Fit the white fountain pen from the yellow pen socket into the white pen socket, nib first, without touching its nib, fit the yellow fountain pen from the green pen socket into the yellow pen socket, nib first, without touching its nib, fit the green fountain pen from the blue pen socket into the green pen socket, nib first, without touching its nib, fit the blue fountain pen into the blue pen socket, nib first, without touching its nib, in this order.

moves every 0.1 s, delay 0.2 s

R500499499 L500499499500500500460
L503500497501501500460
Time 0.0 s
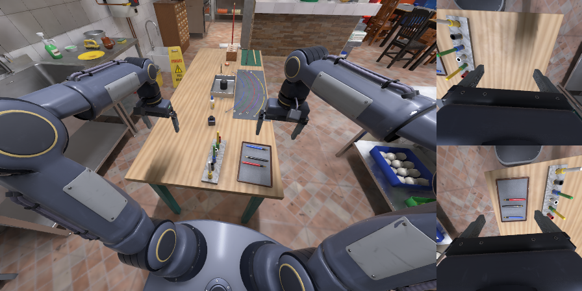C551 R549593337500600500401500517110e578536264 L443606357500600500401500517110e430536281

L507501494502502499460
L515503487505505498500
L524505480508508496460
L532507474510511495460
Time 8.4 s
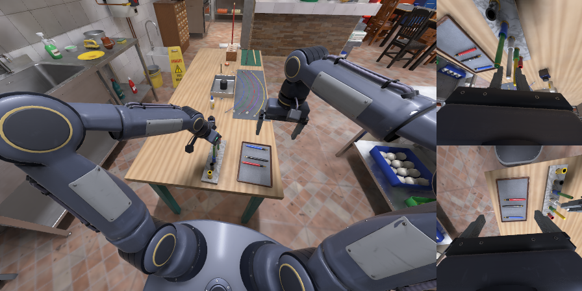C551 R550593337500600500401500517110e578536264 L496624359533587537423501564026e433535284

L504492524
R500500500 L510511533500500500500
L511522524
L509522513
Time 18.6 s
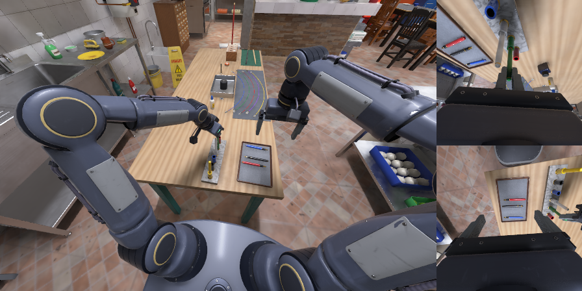C551 R549593337500600500401500517110e578536264 L499628371533586538423500564010e437539295

hold
hold
L500500499500500500517
hold
hold
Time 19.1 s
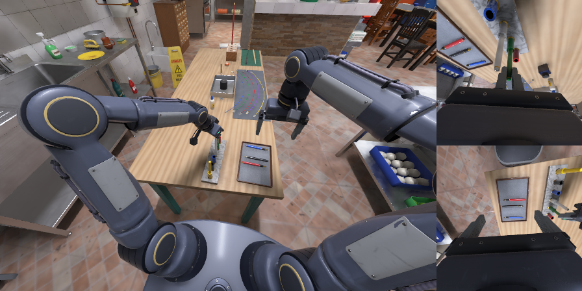C551 R549593337500600500401500517110e578536264 L499628371533586539423500564011e437539295

hold
L500499499
hold
R500500500500499500460 L499497498
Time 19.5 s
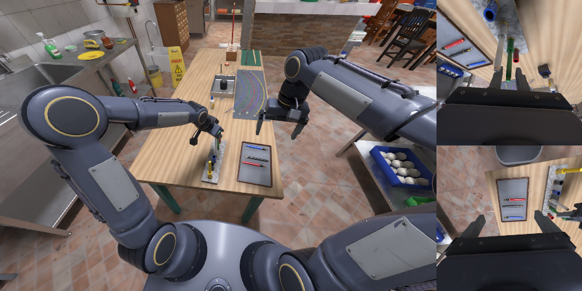C551 R549593337500600500401500517110e578536264 L499628371533586539423500564027e437539295

R499503501500497500460 L498493496
R499507504499494499460 L494485493
R498511507498491498460 L490476488
R497515511497488498460 L487474485500501500540
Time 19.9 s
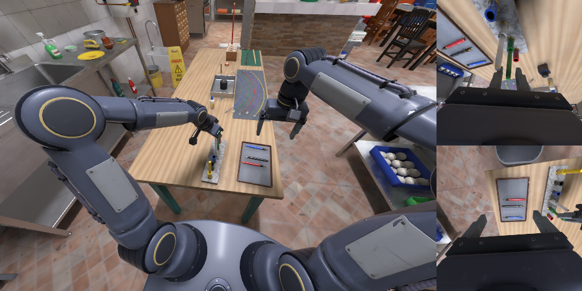C551 R549595338501600499401501513089e578536266 L498625369533586539423500564027e436538292

R497519513497485498460 L484479483500502500540
R498521515496483498460 L482485481500506499540
R498521515496482498500 L480489478501511499540
R497521516496482498500 L477492475501514498540
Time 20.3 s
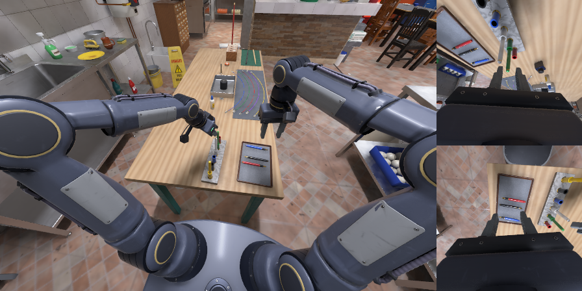C551 R548603344504600494400504491033e576539276 L491616362535586537426500567031e430536281

R497521515497483498500 L474494473501516498540
R497521515497483497500 L474495473502518498530
R498521515497482497500 L474495472502519498500
R497521516496482498500 L476495474501517498500
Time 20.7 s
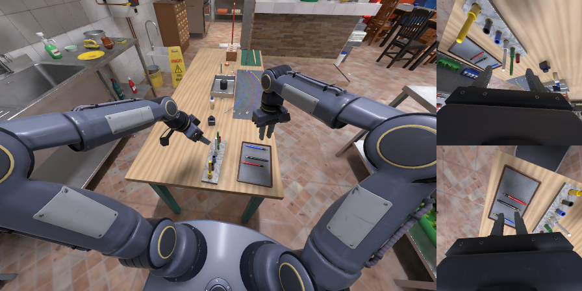C551 R547612351510599490406506465022e574544286 L481614352545584530444500583088e426534267

R498521516496483498500 L479496477501514498500
R498521516497483497500 L483497482501511499500
R498520515497483498500 L490498488501508499500
R497521515497483498500 L494499493
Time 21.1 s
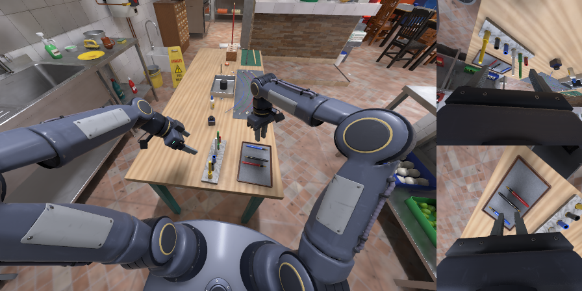C551 R546622358517598488419506442022e570550296 L472612342553582522462500593090e427534258

R498521516496483497500 L498499496500502500500
R498521516496482497500 L500499498
R498521516497482498500
R498521516497482498500
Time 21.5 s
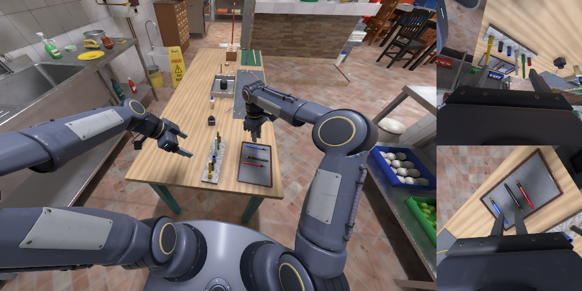C551 R545631366523596487437505422022e566558305 L470612340554582520466500594090e427534257

R498521517497483498500
R498519516497484498500
R498516513497486498500
R499513509498489498500
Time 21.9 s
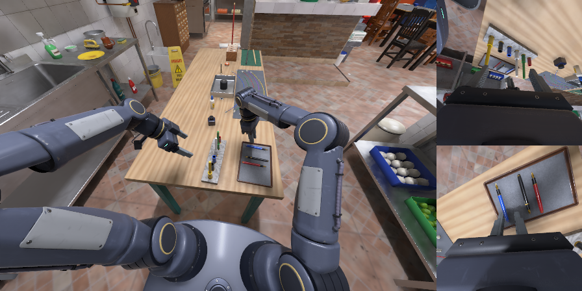C551 R544640373529595488459501409022e561566312 L470612340554582520466500594090e427534257

R499509506499493499500
R500503503500496499500
hold
hold
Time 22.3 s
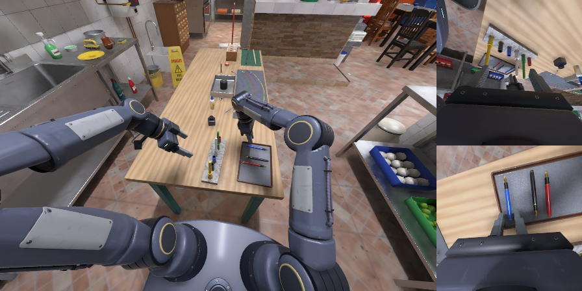C551 R543644376533594490471500404022e559570315 L470612340554582520466500594090e427534257

hold
hold
hold
R501499498
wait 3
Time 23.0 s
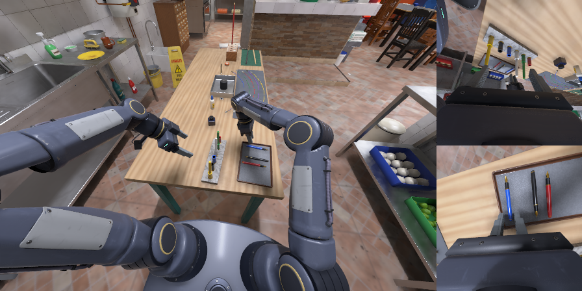C551 R543644376533594490471500404022e559569314 L470612340554582520466500594090e427534257

R501503499500500501494
R502508498500499501500
R504516497500498500500
R505521497500498500500
R504521498
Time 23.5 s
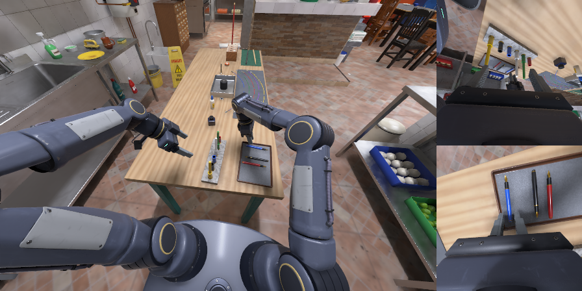C551 R544649376533594490473500404016e560570315 L470612340554582520466500594090e427534257

R503517498500499500500
R502513498
R502507499
R501503499
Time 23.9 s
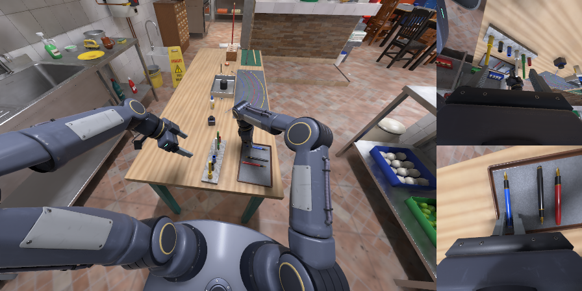C551 R545656375533594491474500403016e561573316 L470612340554582520466500594090e427534257

hold
hold
hold
R501499499501500500484
hold
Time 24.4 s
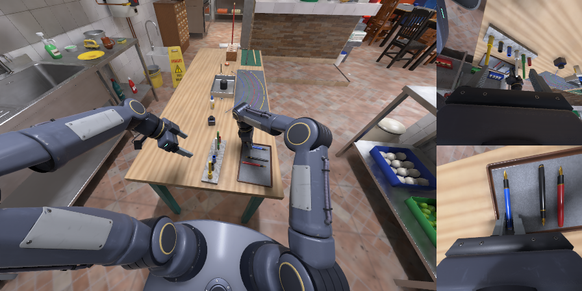C551 R545657375533594491474500403016e561573316 L470612340554582520466500594090e427534257

R501499499500500500500
hold
R500500499
hold
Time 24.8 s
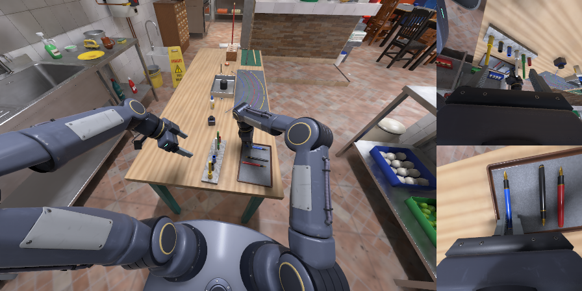C551 R545657375533594491474500403011e561573316 L470612340554582520466500594090e427534257

R500497499
R500491499e503500500
R500486499501500501500
R500484499501501503500
R498483499503501507500
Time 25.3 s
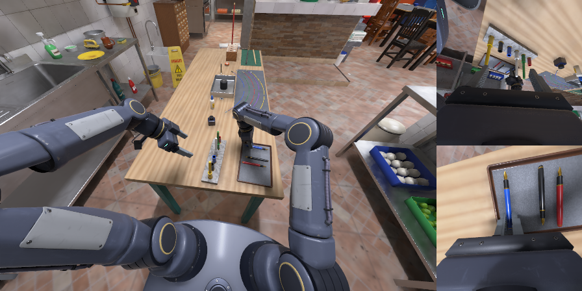C551 R545654375533594491474500403011e562572316 L470612340554582520466500594090e427534257

R495481498505501511500
R492482495506502514500
R487482492507503517500
R484484489507503517500
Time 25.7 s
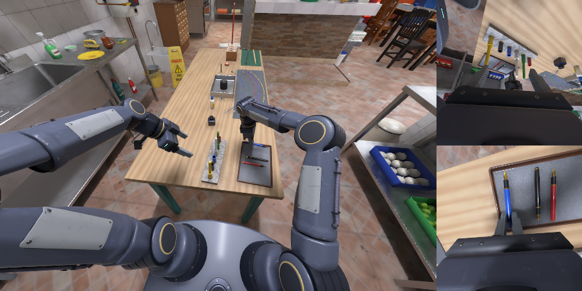C551 R544647375521598496472502404011e569566311 L470612340554582520466500594090e427534257

R483485488507502517500
R482485487507502518500
R481486487507502518500
R481486487507502517500
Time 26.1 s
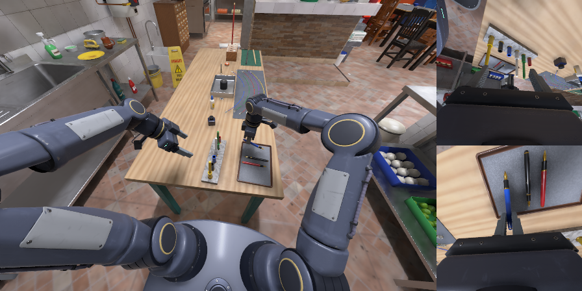C551 R536640370492599507467504406011e579558302 L470612340554582520466500594090e427534257

R481486487507503517500
R481485486507503518500
R481486486507502517500
R482485486508502517500
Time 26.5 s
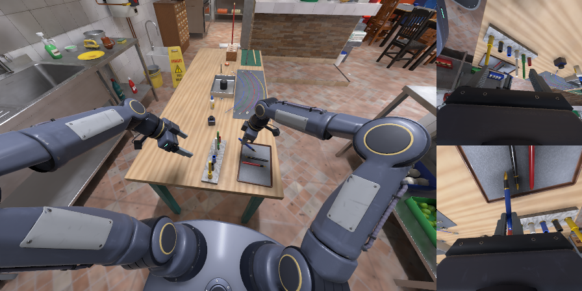C551 R528635365471594517463505407011e588554293 L470612340554582520466500594090e427534257

R482485487508502518500
R482485487507502518500
R482485486507502517500
R482484486507502517500
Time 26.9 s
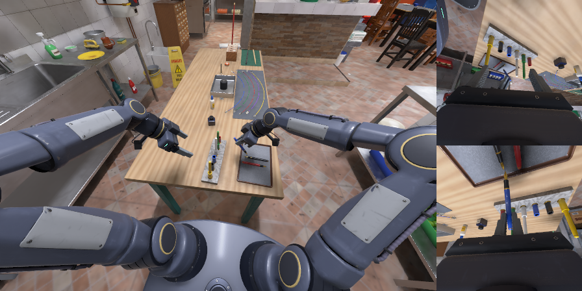C551 R520629360449581528458505409011e596553285 L470612340554582520466500594090e427534257

R482484486507502518500
R482484486507502518500
R483484487508502517500
R483484487508502516500
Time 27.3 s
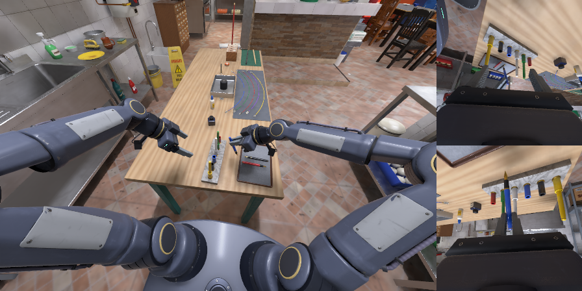C551 R512621353430560539454503411011e605557280 L470612340554582520466500594090e427534257

R483486488507502516500
R484487490505502514500
R485490493504501509500
R482495496502500505500
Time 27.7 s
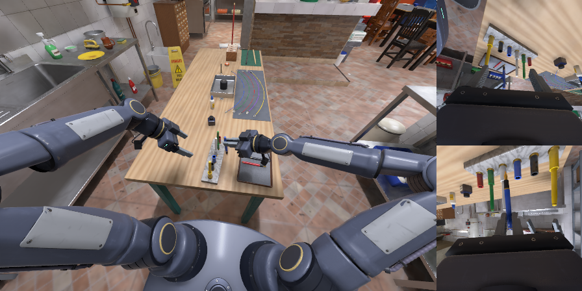C551 R505616349421540546451501413011e613566281 L470612340554582520466500594090e427534257

R475501501
R477507504
R487510503
R496508500
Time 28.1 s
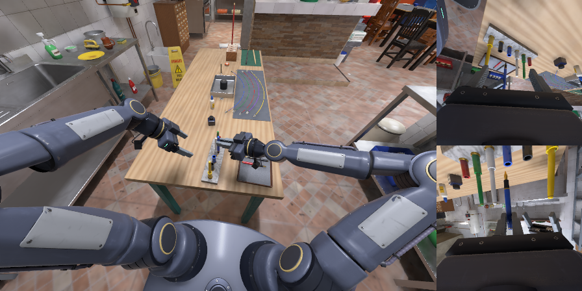C551 R496615349418534547450499413011e608567288 L470612340554582520466500594090e427534257

R499504499
hold
hold
hold
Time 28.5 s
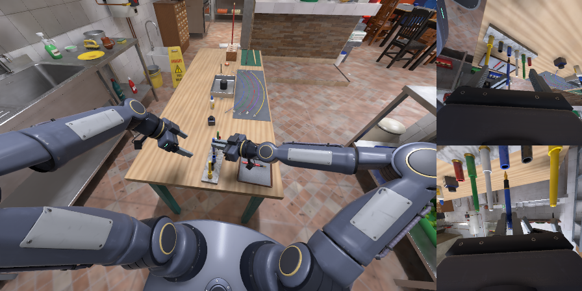C551 R494618349418534547450499413011e607568290 L470612340554582520466500594090e427534257

R501505498
R501511498
R501515499
R500517499
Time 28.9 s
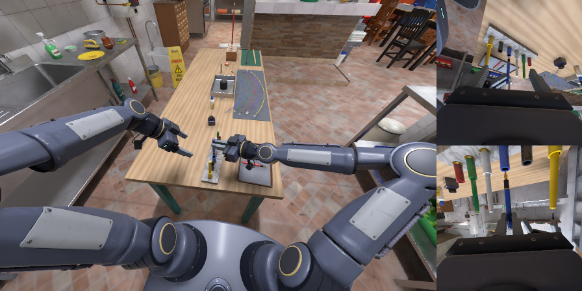C551 R495621349418534547450500413011e608570291 L470612340554582520466500594090e427534257

R500517499
R500515499
R500510499
R500506499
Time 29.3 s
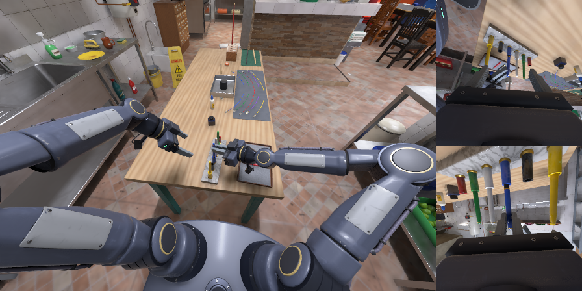C551 R494628349418534547450500413011e608575295 L470612340554582520466500594090e427534257

R500503499
hold
hold
R500500499500500500514
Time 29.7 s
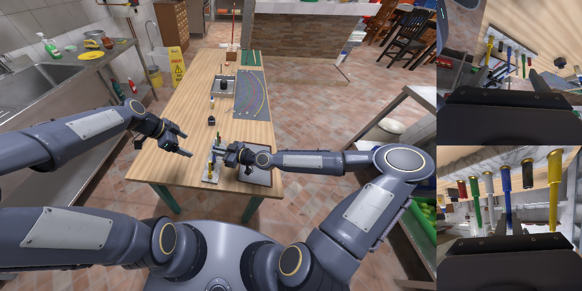C551 R494630349418534547450499413011e608577296 L470612340554582520466500594090e427534257

hold
hold
hold
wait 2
R502498498
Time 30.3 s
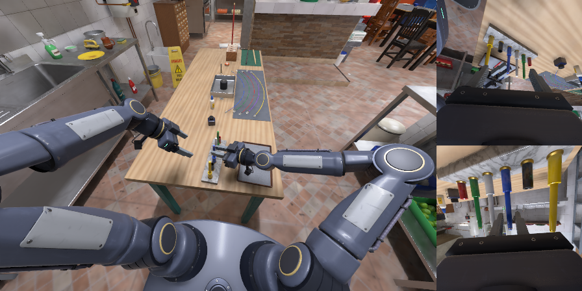C551 R494630349418534547450499413025e608577296 L470612340554582520466500594090e427534257

R506496495
R514493491
R523489486
R529480483500500500540
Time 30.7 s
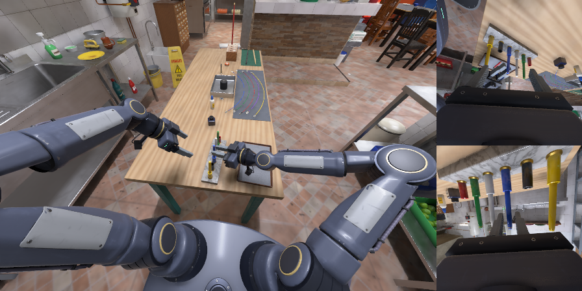C551 R496629348418534547450499413025e611576292 L470612340554582520466500594090e427534257

R532470480500500500540
R529467482500500500540
R525469484500500500540
R519475488501500500540
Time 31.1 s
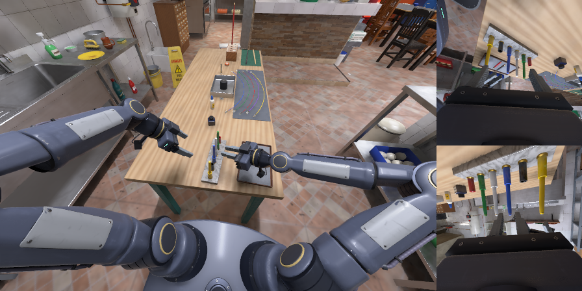C551 R509619341419534547450500414025e621572274 L470612340554582520466500594090e427534257

R512483492500499501540
R506490496500499501534
R502495498
hold
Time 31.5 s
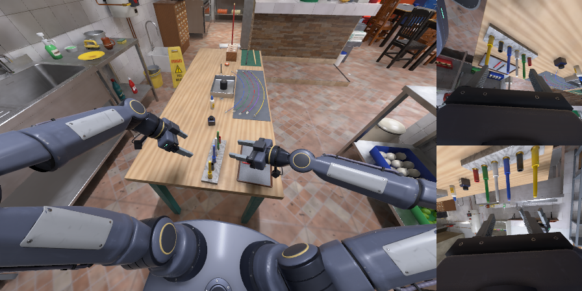C551 R516610337418534547450499413077e624571263 L470612340554582520466500594090e427534257

hold
hold
hold
hold
